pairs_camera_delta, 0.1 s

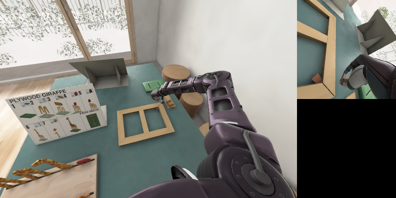R 59 5 773, 19 50 85, -88 -29 37, 6, tips 13 26 104, 13 53 105, 5 36 59, -8 34 52, -18 33 47. Base. Head -24 48. Camera 1444, 0 -67 -75

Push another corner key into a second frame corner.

position x=-23 y=+12 z=-11 rotation rx=-0.6 ry=-6.7 rz=-7.4 grip=-6 thumb thumb_x=+1 thumb_y=+4 thumb_z=-1 index index_x=+1 index_y=-4 index_z=-2 middle middle_x=+0 middle_y=+0 middle_z=+1 ring ring_x=+0 ring_y=+0 ring_z=+0 little little_x=+0 little_y=+0 little_z=+1 | base forward=+0 left=+0 turn_left=+0.0 | head pan=+0.2 tilt=+0.0
